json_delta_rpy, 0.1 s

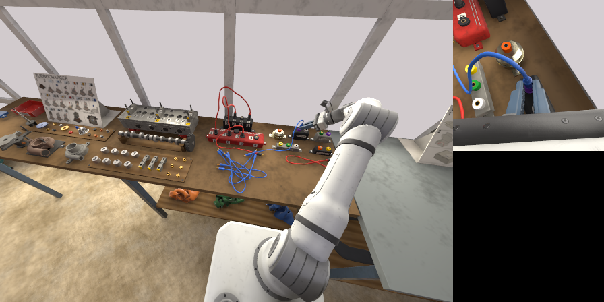R 734 -154 91, 21 66 -72, 94 -33 -2, 11. Base. Head 10 50. Camera 0 163 671, 63 11 -77, 17 -98 0

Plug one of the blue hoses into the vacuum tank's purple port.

{"arm": {"position": {"x": -0.5, "y": -0.1, "z": 0.2}, "grip": 0.24}}
